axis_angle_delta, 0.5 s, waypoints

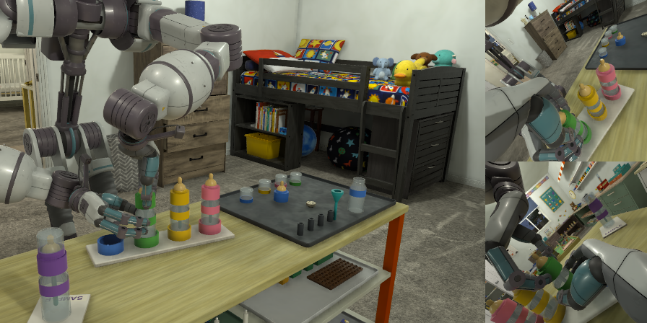R 590 -145 74, 64 73 -25, 75 -66 -1, 42, tips 22 27 153, 31 89 154, 6 90 154. L 598 -135 135, 0 0 -100, 78 -62 0, 38, tips 22 -28 153, 30 -85 154, 6 -88 154. Base. Camera 1442 -705 509, -66 70 -27, 72 69 4

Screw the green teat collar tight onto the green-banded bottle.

right position: 0.0 0.0 0.0; rotation: 0.39 -0.78 0.49 0.1; gripper: 2.8; thumb: 0.3 3.5 -1.1; index: -0.1 -2.3 -0.7; middle: 0.0 -1.3 -0.4
left position: 0.0 0.0 0.0; rotation: 0.01 -0.05 1.00 1.0; gripper: 4.2; thumb: 0.0 0.2 -0.1; index: 0.0 -0.2 0.0; middle: 0.0 -0.3 0.0
base: 0.0 0.0 0.0
